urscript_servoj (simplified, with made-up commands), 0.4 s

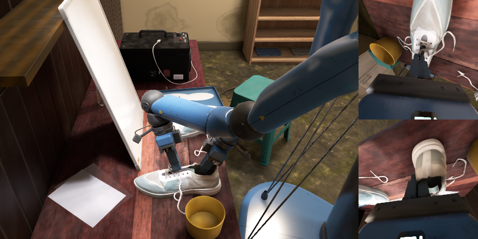R joints -44 -7 97 -15 -70 40, 394 15 57, 42 6 -91, -12 99 1, 8. L joints -23 30 54 -4 -111 -144, 475 66 94, -39 23 -89, 18 -93 -32, 2. Torso joints 496. Base. Camera 293 772 825, 19 -78 -60, -97 -25 1
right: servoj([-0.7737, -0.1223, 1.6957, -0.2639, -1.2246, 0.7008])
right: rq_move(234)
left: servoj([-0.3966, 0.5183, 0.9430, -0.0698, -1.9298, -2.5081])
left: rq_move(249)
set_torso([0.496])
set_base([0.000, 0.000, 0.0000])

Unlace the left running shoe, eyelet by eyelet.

right: servoj([-0.7700, -0.1234, 1.6863, -0.2629, -1.2162, 0.6995])
right: rq_move(255)
left: servoj([-0.3441, 0.5025, 0.9779, -0.0970, -1.9474, -2.5662])
left: rq_move(241)
